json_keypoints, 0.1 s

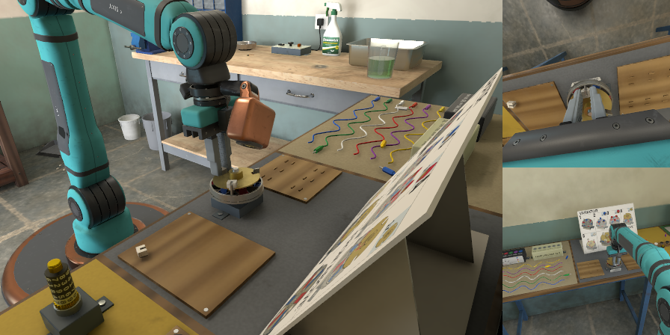R 626 -82 70, 8 -1 -100, 11 99 0, 15. Camera 1003 -559 371, -49 75 -45, 85 53 -3
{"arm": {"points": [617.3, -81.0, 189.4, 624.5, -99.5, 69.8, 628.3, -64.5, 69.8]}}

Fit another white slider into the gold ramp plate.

{"arm": {"points": [619.6, -81.8, 185.4, 624.7, -96.8, 65.5, 627.8, -67.8, 65.6]}}
